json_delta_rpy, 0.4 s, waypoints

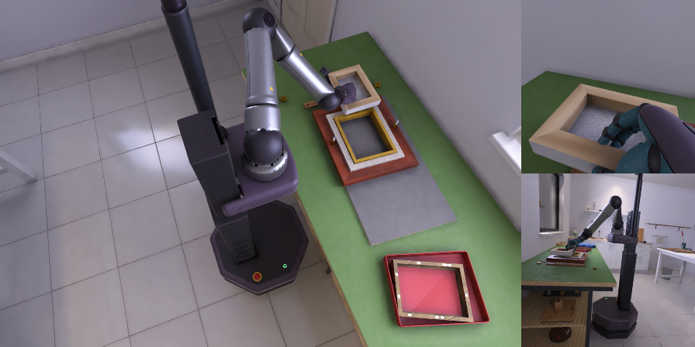R 490 278 935, 9 56 -83, 100 -3 9, 22, tips 16 29 124, 24 66 126, 6 65 126, -10 43 56, -22 42 51. Base. Camera -83 -459 1989, 12 43 -90, 94 -35 -4

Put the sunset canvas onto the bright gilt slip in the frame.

{"arm": {"position": {"x": -18.2, "y": -117.1, "z": 8.7}, "rotation": {"roll": 0.8, "pitch": -1.4, "yaw": -1.8}, "grip": 0.07, "thumb": {"thumb_x": 0.0, "thumb_y": 29.0, "thumb_z": -11.0}, "index": {"index_x": -2.8, "index_y": -15.8, "index_z": -5.5}, "middle": {"middle_x": 0.0, "middle_y": -14.9, "middle_z": -6.3}, "ring": {"ring_x": -0.5, "ring_y": -0.5, "ring_z": 0.1}, "little": {"little_x": 0.4, "little_y": 0.0, "little_z": 0.0}}, "base": {"forward": 0.0, "left": 0.1, "turn_left": 0.0}}
